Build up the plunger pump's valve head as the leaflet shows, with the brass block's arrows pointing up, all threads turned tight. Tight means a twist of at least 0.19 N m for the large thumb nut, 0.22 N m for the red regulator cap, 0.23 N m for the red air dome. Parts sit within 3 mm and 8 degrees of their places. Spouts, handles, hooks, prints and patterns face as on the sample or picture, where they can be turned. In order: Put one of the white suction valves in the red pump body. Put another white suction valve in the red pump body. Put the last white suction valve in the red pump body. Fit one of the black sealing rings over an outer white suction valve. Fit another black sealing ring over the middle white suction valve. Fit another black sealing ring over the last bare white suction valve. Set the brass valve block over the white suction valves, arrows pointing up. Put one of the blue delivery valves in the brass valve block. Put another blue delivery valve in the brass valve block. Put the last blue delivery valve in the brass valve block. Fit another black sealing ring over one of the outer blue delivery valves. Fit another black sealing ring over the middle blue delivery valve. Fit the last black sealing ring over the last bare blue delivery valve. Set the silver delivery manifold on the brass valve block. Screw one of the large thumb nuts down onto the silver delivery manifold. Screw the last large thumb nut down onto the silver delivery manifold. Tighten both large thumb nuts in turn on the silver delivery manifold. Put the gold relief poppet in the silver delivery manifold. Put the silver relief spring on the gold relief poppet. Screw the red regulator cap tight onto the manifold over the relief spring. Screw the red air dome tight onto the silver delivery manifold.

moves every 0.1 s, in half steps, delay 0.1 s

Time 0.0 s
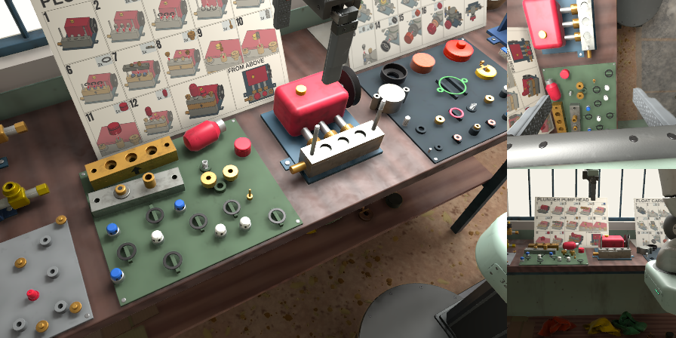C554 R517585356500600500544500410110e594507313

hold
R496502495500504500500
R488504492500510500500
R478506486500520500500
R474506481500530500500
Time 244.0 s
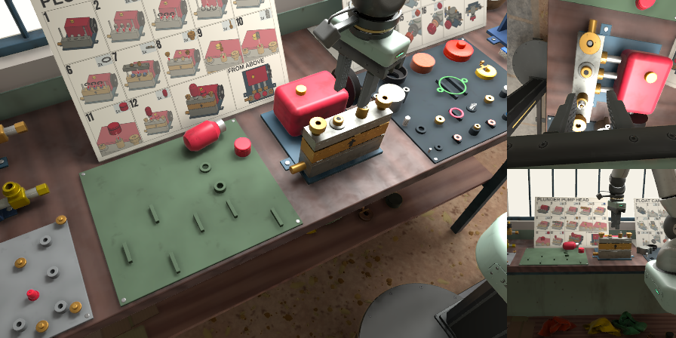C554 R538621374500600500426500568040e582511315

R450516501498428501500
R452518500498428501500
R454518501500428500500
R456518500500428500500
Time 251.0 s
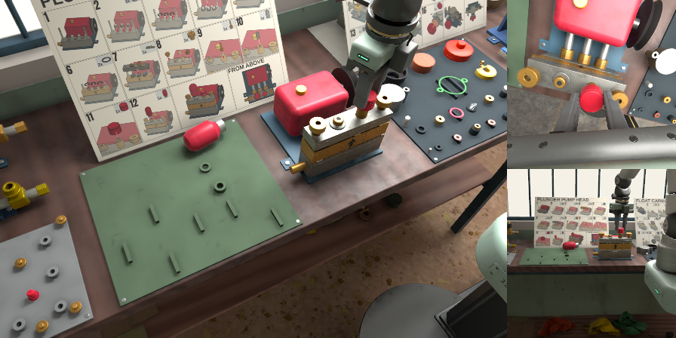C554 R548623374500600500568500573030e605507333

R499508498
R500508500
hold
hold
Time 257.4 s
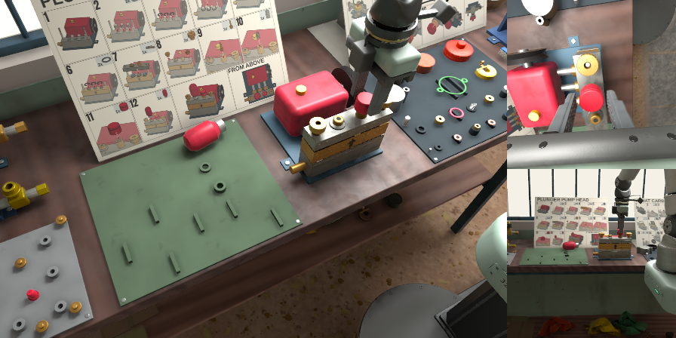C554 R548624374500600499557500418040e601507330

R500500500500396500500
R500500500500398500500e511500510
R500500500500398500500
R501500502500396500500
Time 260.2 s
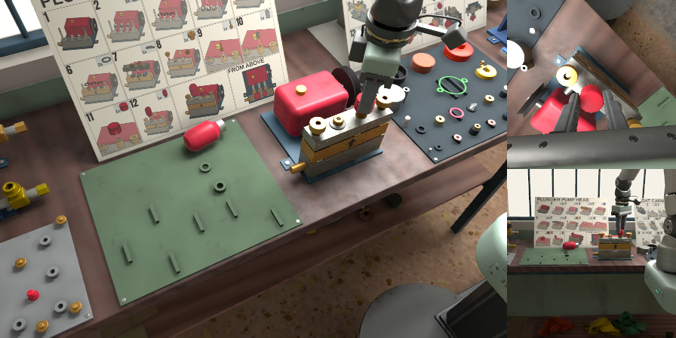C554 R548625374499600499453499412031e600507328

R498500501502604499500
R498500501502604499500
R500500500501604497500
R500500500501602497500
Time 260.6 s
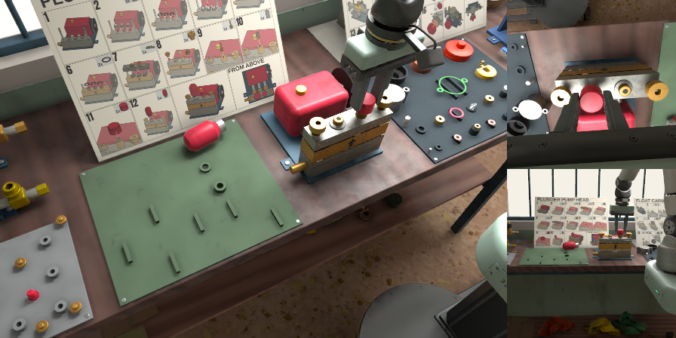C554 R548625374499600499407499464031e599507327

R500500500501602497500
R500500500501602497500
R500500500501604497500
R500500500499604498500e496500500
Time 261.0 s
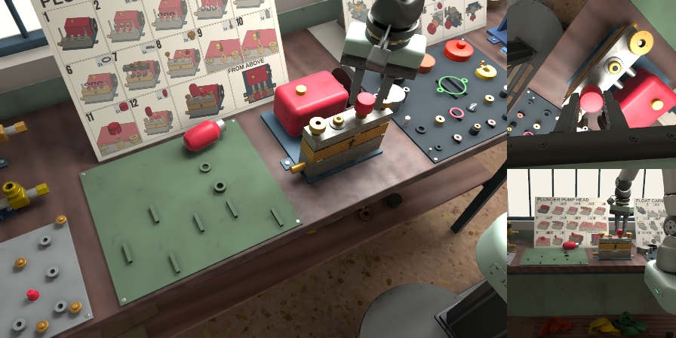C554 R548625374499600500413499550031e597507325

R500500500499602498500
R500500500499604498500
R500500500499604498500
R500500500499604498500
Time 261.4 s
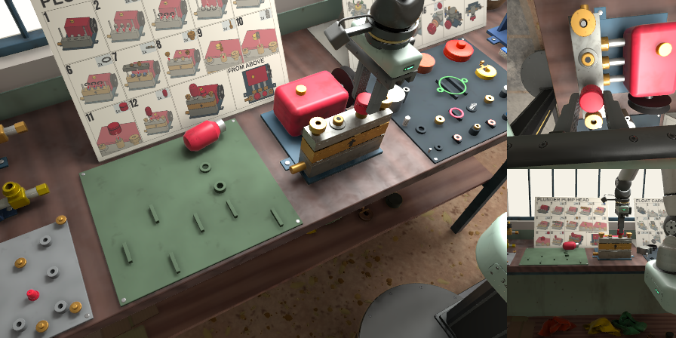C554 R548625374499600500466500594031e597507325

R500500500499600498500
R500500500500582500500
R500500500500562500500
R500500500500534500500
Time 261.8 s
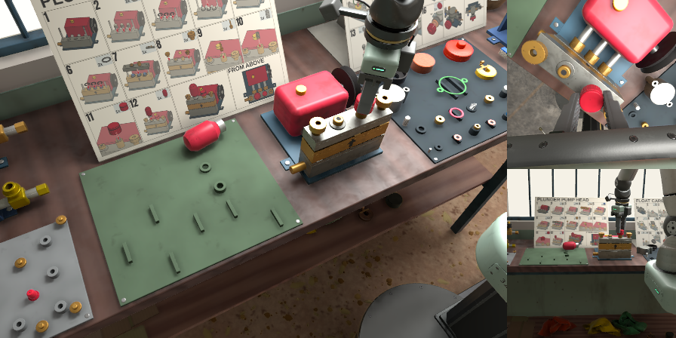C554 R548625374500600500542500591031e595507323

R500500500500510500500
hold
hold
R500500500500472500510
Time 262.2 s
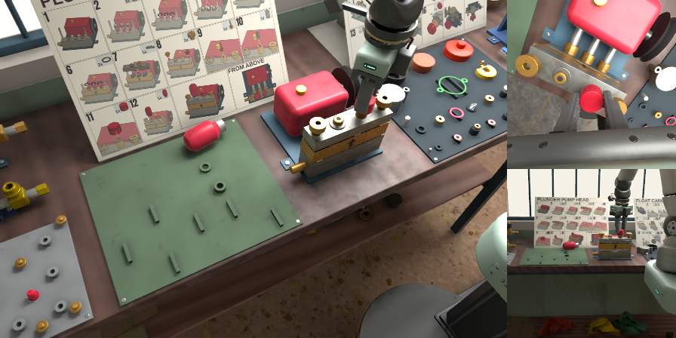C554 R548625374500600500551500586031e595507323

R500500500500440500500
R500500500500418500500
R500500500500404500500
R500500500500398500500
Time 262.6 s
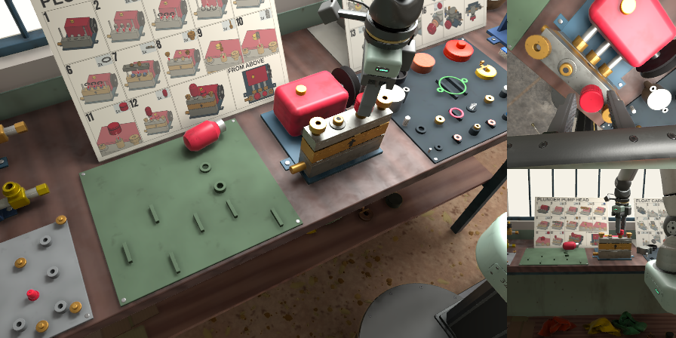C554 R548625374500600500504500600041e596507324

R500500500500396500500e511500510
R500500500500396500500
R500500500500396500500
R499500498500396500500
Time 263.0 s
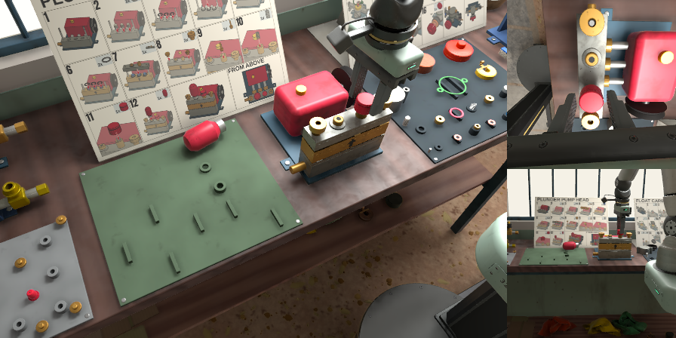C554 R548625374500600500431500572041e597507325

R500500500500398500500
R500500500500398500500
R500500500500396500500
R501500502500396500500
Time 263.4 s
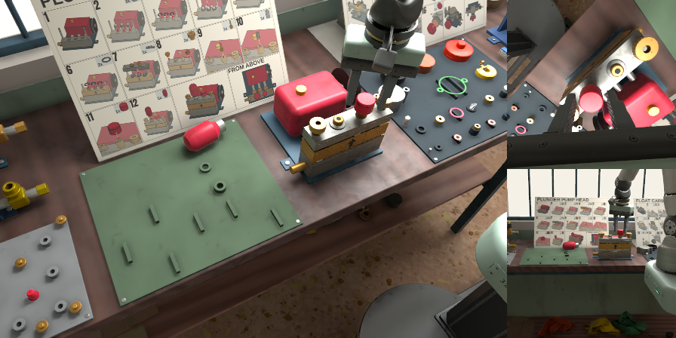C554 R548625374499600500400499502041e598507327

R500500500500396500500
R500500500500396500500
R500500500502398499500
R500500500502398499500
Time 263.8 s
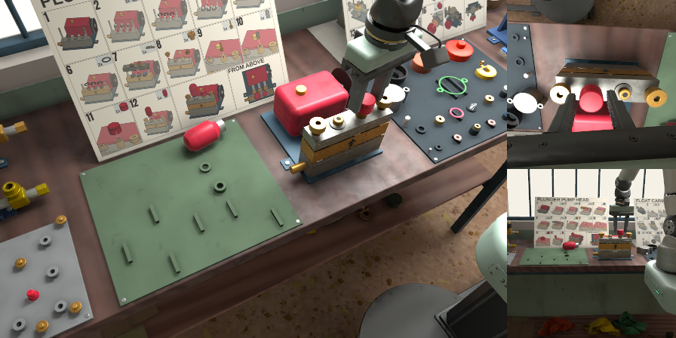C554 R548625374500600500430500429041e599507328

R500500500500396500500
R500500500500396500500e510500511
R500500500500398500500
R500500500500398500500
